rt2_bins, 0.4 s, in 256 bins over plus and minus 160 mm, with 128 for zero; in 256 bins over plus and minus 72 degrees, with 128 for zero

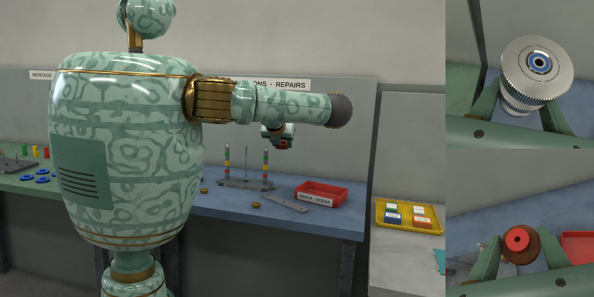R 589 -205 1038, 76 10 -64, 12 -99 0, 49. L 582 313 1055, 77 5 -64, 6 -100 0, 49. Base. Camera -737 -712 1372, 84 48 -25, 50 -87 1

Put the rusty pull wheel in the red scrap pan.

0 130 55 105 128 128 112 163 128 128 128 128 128 128 162 128 128 128
